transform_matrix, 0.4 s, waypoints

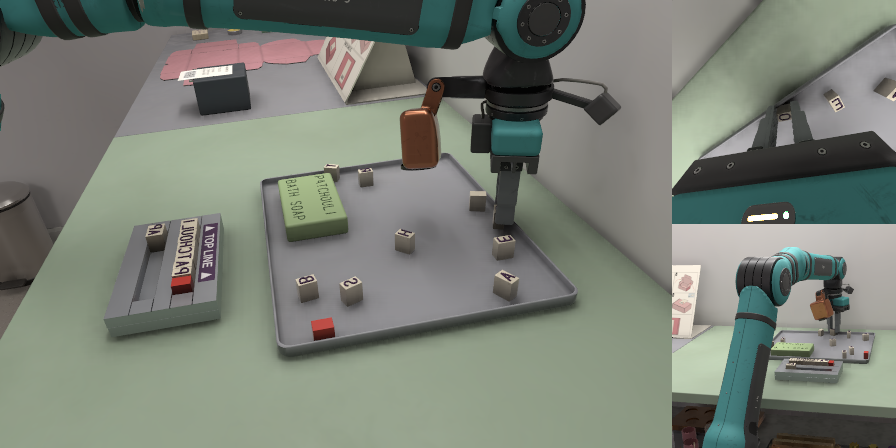R 909 78 30, 0 0 -100, -16 -99 0, 19. Camera 769 -464 349, -10 85 -52, 99 7 -8
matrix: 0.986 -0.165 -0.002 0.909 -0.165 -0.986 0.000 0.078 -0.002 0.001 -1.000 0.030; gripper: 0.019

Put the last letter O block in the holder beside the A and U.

matrix: 0.986 -0.164 -0.002 0.909 -0.164 -0.986 0.000 0.077 -0.002 0.001 -1.000 0.036; gripper: 0.000
